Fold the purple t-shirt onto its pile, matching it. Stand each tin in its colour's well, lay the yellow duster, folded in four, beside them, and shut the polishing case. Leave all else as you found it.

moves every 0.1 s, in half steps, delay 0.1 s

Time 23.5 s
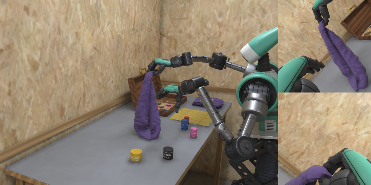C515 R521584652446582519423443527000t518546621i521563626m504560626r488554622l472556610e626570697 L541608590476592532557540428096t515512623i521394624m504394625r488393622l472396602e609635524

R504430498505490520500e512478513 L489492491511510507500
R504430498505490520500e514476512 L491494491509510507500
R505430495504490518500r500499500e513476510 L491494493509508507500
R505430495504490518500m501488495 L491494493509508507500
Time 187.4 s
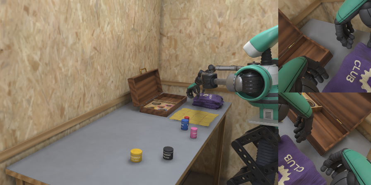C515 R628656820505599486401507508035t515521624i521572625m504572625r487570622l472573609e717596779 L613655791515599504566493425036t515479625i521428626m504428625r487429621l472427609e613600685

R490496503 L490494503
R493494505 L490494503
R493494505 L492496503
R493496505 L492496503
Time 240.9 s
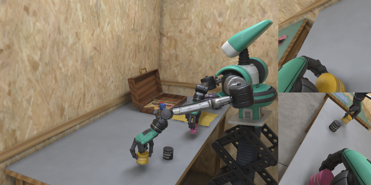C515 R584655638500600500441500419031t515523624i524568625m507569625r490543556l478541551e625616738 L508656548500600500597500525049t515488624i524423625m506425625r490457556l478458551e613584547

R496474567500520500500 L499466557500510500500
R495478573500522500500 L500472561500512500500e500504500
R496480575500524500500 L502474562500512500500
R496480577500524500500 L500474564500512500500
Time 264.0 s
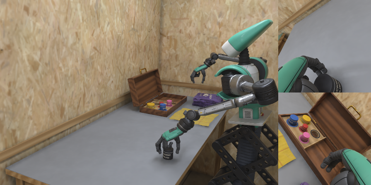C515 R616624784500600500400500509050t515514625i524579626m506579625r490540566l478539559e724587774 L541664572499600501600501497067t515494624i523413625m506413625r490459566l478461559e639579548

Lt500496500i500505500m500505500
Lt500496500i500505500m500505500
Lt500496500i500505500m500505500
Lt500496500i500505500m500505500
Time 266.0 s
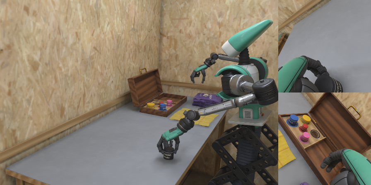C515 R616624784500600500400500509050t515514625i524579626m506579625r490540566l478539559e724587774 L541664572499600501600501497043t515484625i524426626m506425625r490460558l479460552e639579548

hold
Lr499499499l500499499
hold
L500500498
Lr500498499
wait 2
L500492500t501488498i499506499
L500482502t501487498i499507499m500506499
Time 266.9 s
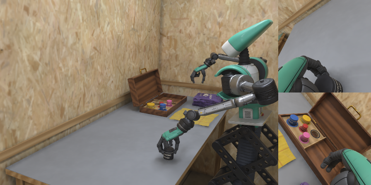C515 R616624784500600500400500509050t515514625i524579626m506579625r490540566l478539559e724587774 L541664572499600501600501497043t516484625i524426626m506425625r490457556l478459551e639579548

L499468508500502500500
L498456518m500507498
L496452535500506500500
L492456549500508500500e494496501
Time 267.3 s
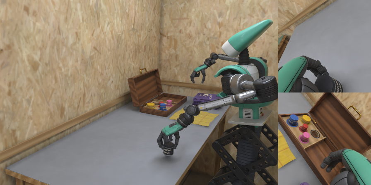C515 R616624784500600500400500509050t515514625i524579626m506579625r490540566l478539559e724587774 L540657574499600500600501496043t516484625i524426626m506426625r490457556l478459551e640576548

L490466566500512498500e481504496
L490474576500514500500e471508494
L490478580500514500500e465508492
L490480582500514500500e457510493
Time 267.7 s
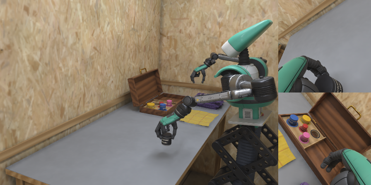C515 R616624784500600500400500509050t515514625i524579626m506579625r490540566l478539559e724587774 L539650588499600500599501487043t516484625i524426626m506426625r490457556l478459551e636576548

L489480584500514500500e451512492
L489478584500514500500
L488478582502514500500
L490482582502516500500
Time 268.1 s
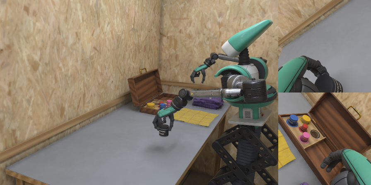C515 R616624784500600500400500509050t515514625i524579626m506579625r490540566l478539559e724587774 L537646603500600500598500479043t516484625i524426626m506426625r490457556l478459551e626578547

L488480582500516500500
L488480582500514500500
L488480582500514500500
L490480582500514502500
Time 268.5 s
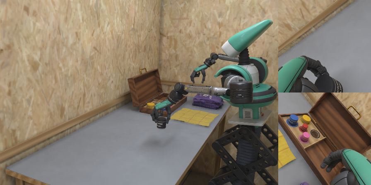C515 R616624784500600500400500509050t515514625i524579626m506579625r490540566l478539559e724587774 L534642622500600500594500467043t516484625i524426626m506426625r490457556l478459551e612581547

L490480582500514502500
L491480584500514500500
L493484584500512500500t500486498
L495488583500512500500
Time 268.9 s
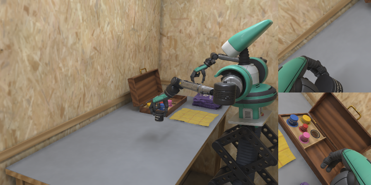C515 R616624784500600500400500509050t515514625i524579626m506579625r490540566l478539559e724587774 L532638640500600500591500458043t516484625i524426626m506426625r490457556l478459551e596584552

L497492585502510500500
L499494585502510500500
L501494585500508502500
L501496585500508502500
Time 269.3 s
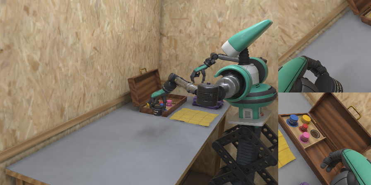C515 R616624784500600500400500509050t515514625i524579626m506579625r490540566l478539559e724587774 L532636657500600500587500451043t516484625i524426626m506426625r490457556l478459551e580588561

L501498587500508500500
L500498581500508500500e444512564
L500496550
L500496518
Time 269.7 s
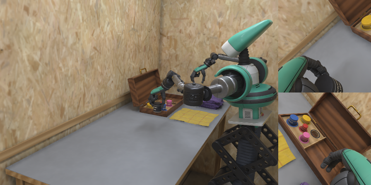C515 R616624784500600500400500509050t515514625i524579626m506579625r490540566l478539559e724587774 L532636674500600500585500447043t516484625i524426626m506426625r490457556l478459551e567592574

L502498500
hold
hold
hold
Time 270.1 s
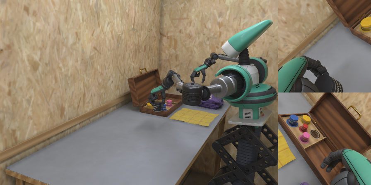C515 R616624784500600500400500509050t515514625i524579626m506579625r490540566l478539559e724587774 L532636675499600500585501447043t516484625i524426626m506426625r490457556l478459551e565592576

L500498534500504500500
L501498568500508500500
L501498589500508500500
L501498589500508500500
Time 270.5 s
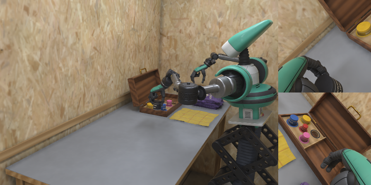C515 R616624784500600500400500509050t515514625i524579626m506579625r490540566l478539559e724587774 L532636681500600500583501444043t515484625i524426626m506426625r490457556l478459551e562593582

L501496587500508500500
L501496585500508500500e472502578
L501496585502508502500e478500577
L501496585502508502500e484500577
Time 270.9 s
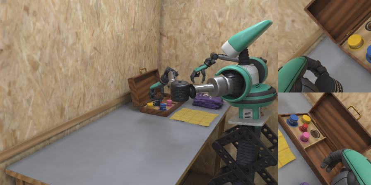C515 R616624784500600500400500509050t515514625i524579626m506579625r490540566l478539559e724587774 L532636702500600500579500439043t515484625i524426626m506426625r490457556l478459551e554595599

L503498584500508500500
L503498584500508500500
L503500584502508502500
L503500584502506502500
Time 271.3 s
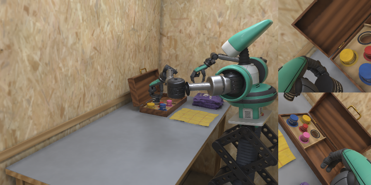C515 R616624784500600500400500509050t515514625i524579626m506579625r490540566l478539559e724587774 L533635719500600500576500435043t515484625i524426626m506426625r490457556l478459551e552595616

L505504584502506500500
L507506584500506500500e508498580
L509510584500506502500e514498577
L509512584e520502578
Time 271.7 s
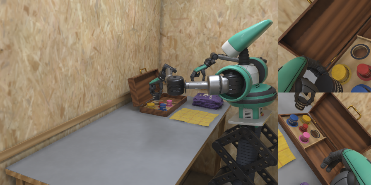C515 R616624784500600500400500509050t515514625i524579626m506579625r490540566l478539559e724587774 L534637737500600500573499431043t515484625i524426626m506426625r490457556l478459551e553596632

L511512583502504502500e524502580
L511516583502504500500e530502579
L510516581502504500500
L510520579502504502500
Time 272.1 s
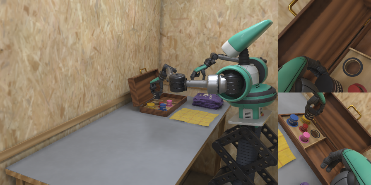C515 R616624784500600500400500509050t515514625i524579626m506579625r490540566l478539559e724587774 L536640754500600500570500429043t515484625i524426626m506426625r490457556l478459551e558596649

L507528574
L503534568502504502500
L499540557
L497542543
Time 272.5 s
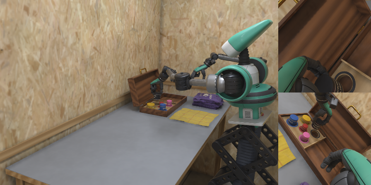C515 R616624784500600500400500509050t515514625i524579626m506579625r490540566l478539559e724587774 L538646769500600500568500427043t515484625i524426626m506426625r490457556l478459551e568597665

L495534525
L496522513
L497510504
hold
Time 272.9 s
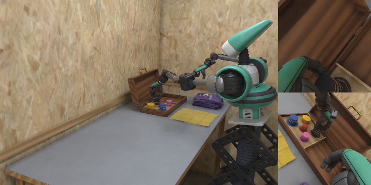C515 R616624784500600500400500509050t515514625i524579626m506579625r490540566l478539559e724587774 L537653774500600500568501427043t515484625i524426626m506426625r490457556l478459551e577599674

hold
hold
L500500500
L502504502
L502506504
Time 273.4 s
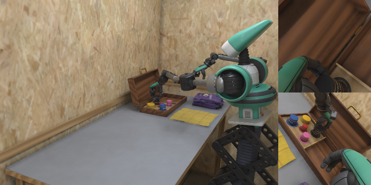C515 R616624784500600500400500509050t515514625i524579626m506579625r490540566l478539559e724587774 L537653774499600501568501427043t515484625i524426626m506426625r490457556l478459551e577600674

L504506503
L504504501
L502506500
L500506498
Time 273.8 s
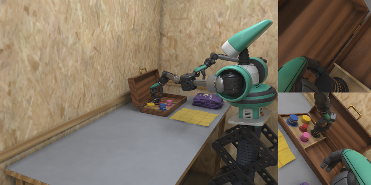C515 R616624784500600500400500509050t515514625i524579626m506579625r490540566l478539559e724587774 L538655775499600501568501427043t515484625i524426626m506426625r490457556l478459551e578600675

L500508500
L498506500
L500506500
L502506500
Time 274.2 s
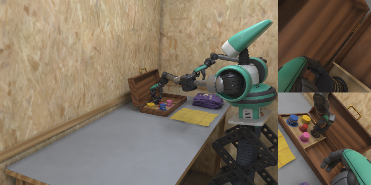C515 R616624784500600500400500509050t515514625i524579626m506579625r490540566l478539559e724587774 L537656775499600501568501427043t515484625i524426626m506426625r490457556l478459551e579601675

L502508500
L500508500
L500508500
L500506500
